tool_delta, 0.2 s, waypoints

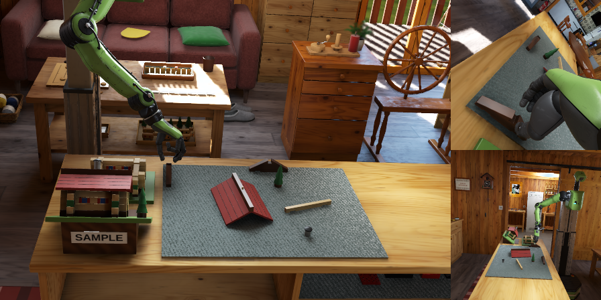R -115 954 1633, -2 97 -24, 99 4 9, 27, tips 15 26 124, 24 68 125, 6 68 125, -10 40 66. Base. Camera 1036, 4 49 87, 100 -8 0

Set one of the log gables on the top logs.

R503501516498498501501t500500500i500500500m500500500r500500500 B500500500
